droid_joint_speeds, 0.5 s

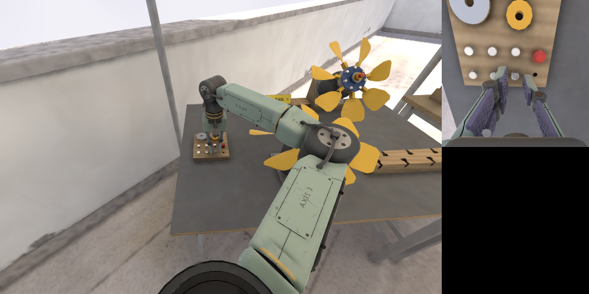R joints 49 98 -88 92 -82 92 -137, 770 -21 61, -1 0 -100, 2 -100 0, 23. Torso joints 604. Base. Camera 238 -6 558, 73 -5 -69, -7 -100 0

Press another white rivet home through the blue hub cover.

[0.01, -0.05, -0.05, 0.03, -0.06, -0.06, 0.01, 1.00, 0.000, 0.000, 0.000, 0.000]
